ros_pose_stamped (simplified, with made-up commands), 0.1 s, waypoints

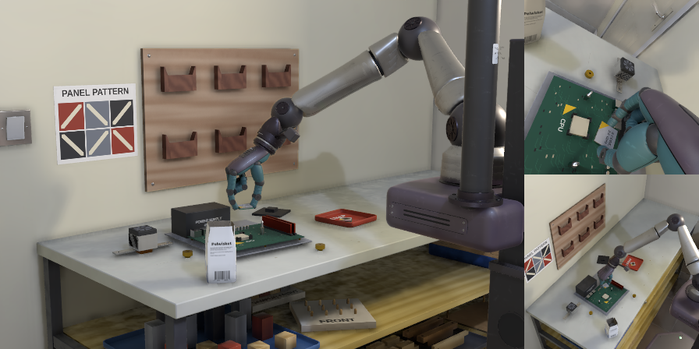R 548 220 95, 1 0 -100, 26 97 0, 17, tips 15 25 124, 16 68 125, 7 45 63, -10 42 56, -22 42 51. Base. Camera -819 1132 445, 81 -57 -17, -58 -82 0
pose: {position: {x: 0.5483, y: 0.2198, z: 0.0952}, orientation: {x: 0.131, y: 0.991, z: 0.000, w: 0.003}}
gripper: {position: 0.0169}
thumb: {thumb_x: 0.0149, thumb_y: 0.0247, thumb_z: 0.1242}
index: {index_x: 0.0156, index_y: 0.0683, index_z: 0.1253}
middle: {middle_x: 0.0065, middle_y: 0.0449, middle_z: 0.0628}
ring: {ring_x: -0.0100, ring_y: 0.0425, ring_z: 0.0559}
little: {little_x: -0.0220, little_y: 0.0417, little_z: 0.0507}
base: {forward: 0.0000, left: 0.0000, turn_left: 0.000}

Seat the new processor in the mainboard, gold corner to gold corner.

pose: {position: {x: 0.5308, y: 0.2384, z: 0.0800}, orientation: {x: 0.025, y: 1.000, z: 0.000, w: 0.003}}
gripper: {position: 0.0020}
thumb: {thumb_x: 0.0158, thumb_y: 0.0365, thumb_z: 0.1214}
index: {index_x: 0.0170, index_y: 0.0566, index_z: 0.1224}
middle: {middle_x: 0.0065, middle_y: 0.0449, middle_z: 0.0627}
ring: {ring_x: -0.0101, ring_y: 0.0427, ring_z: 0.0557}
little: {little_x: -0.0217, little_y: 0.0417, little_z: 0.0506}
base: {forward: 0.0002, left: 0.0000, turn_left: 0.000}
